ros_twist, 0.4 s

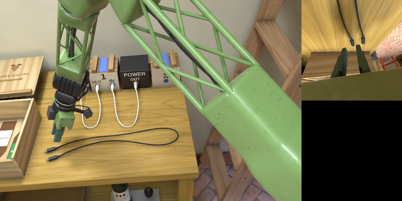R 901 193 905, 15 40 -90, -94 33 -1, 25. Base. Camera 141 390 1697, 57 -47 -68, -67 -74 -5

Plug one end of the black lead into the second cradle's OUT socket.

twist: {linear: {x: -0.006, y: 0.021, z: -0.022}, angular: {x: -0.01, y: 0.01, z: 0.08}}
gripper: {position: 0.025}
cmd_vel: {linear: {x: 0.000, y: 0.000}, angular: {z: 0.000}}
